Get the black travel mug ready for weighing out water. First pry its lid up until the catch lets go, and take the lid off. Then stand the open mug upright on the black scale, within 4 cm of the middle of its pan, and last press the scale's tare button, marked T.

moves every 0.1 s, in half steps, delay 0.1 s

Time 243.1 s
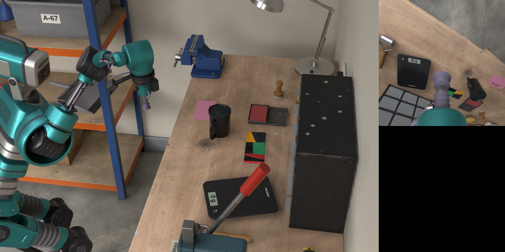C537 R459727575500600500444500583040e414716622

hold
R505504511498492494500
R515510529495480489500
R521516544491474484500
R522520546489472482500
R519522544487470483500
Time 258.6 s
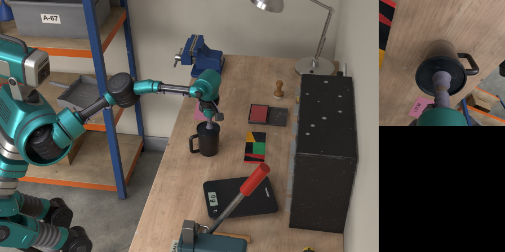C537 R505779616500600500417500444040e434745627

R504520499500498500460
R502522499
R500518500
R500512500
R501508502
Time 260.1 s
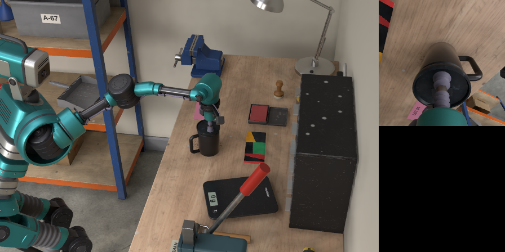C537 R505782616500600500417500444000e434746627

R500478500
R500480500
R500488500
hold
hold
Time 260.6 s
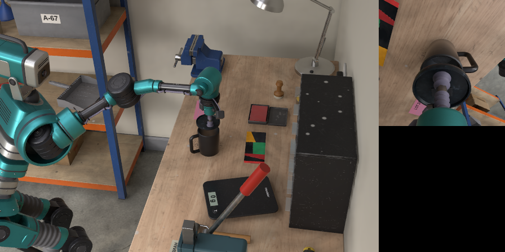C537 R505776616500600500417500444000e434744625

R500498477
R498498451
R496502424
R496514409
R496540416
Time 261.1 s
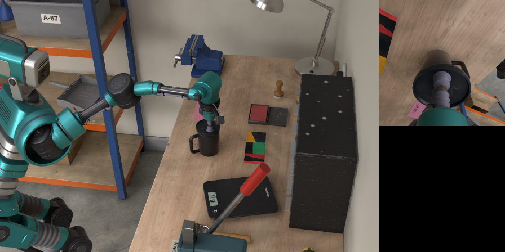C537 R505776608500600500417500444000e435743622

R496568430
R499588461
R500592485e505532511
R499578496e503528512
R498556499
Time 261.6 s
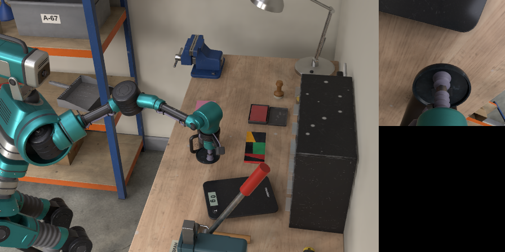C537 R504795591500600500418500443000e438750621

R500538500
R501526502
R501518502
R500512500500500500530
R500506500
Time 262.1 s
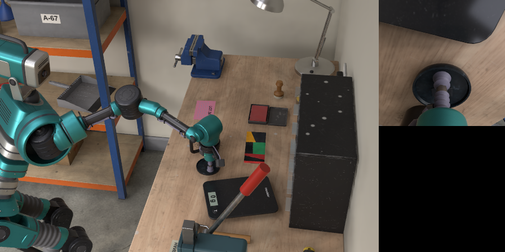C537 R504806591500600500417500444000e439755622

hold
hold
hold
hold
R500496500
R500492500
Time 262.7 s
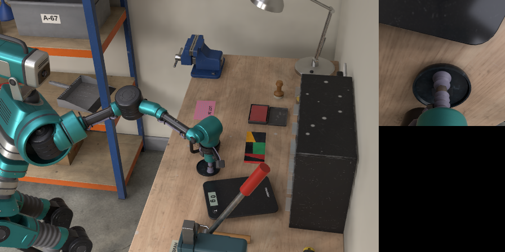C537 R504806591500600500417500444040e439755622

R500486500503496497500
R500480500507492496500
R498478501515486494500
R498482501522478489500
R499484502523476487500
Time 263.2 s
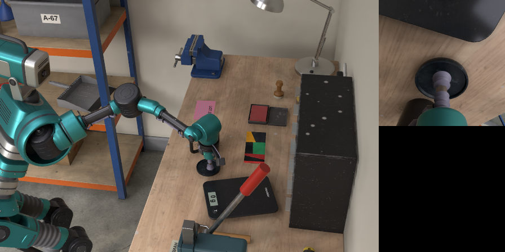C537 R504803591502600504420504440040e438752622

R499484502523476487500
R499486502525476484500
R497486503524476483500
R495486506522476483500
R496486507522476483500
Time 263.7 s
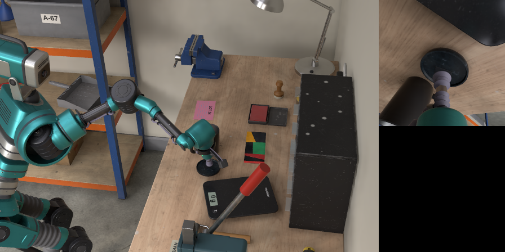C537 R504798591511595528438528427040e438745618

R496486507522478481500
R496486507521478479500
R495488506520478477500
R496488507520480477500
R495488510520480477500
